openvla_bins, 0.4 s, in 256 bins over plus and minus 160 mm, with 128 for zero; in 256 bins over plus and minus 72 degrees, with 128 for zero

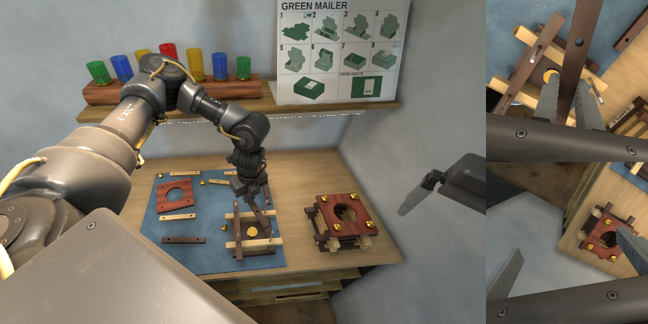R 319 108 308, 0 70 72, -73 -49 47, 110. L 20 122 686, 2 65 76, 89 -36 29, 19. Base. Head 32 46. Camera 765, 0 -70 -72

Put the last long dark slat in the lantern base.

128 128 128 128 128 128 255 165 146 111 124 146 150 25 128 128 128 128 128
